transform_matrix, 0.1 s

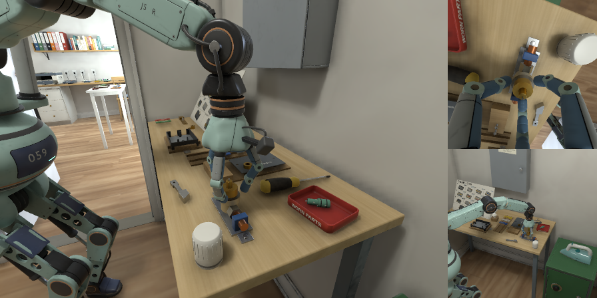R 623 -220 64, 0 -1 -100, -99 -14 0, 43, tips 0 -30 146, 26 15 147, -25 15 146. Camera 622 -576 296, -2 92 -38, 100 1 -3
matrix: 0.137 -0.991 0.000 0.623 -0.991 -0.137 -0.009 -0.220 0.009 0.002 -1.000 0.064; gripper: 0.043; thumb: 0.000 -0.030 0.146; index: 0.026 0.015 0.147; middle: -0.025 0.015 0.146

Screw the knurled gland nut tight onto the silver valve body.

matrix: 0.548 -0.836 -0.004 0.622 -0.836 -0.548 -0.004 -0.220 0.001 0.005 -1.000 0.064; gripper: 0.044; index: 0.026 0.015 0.146
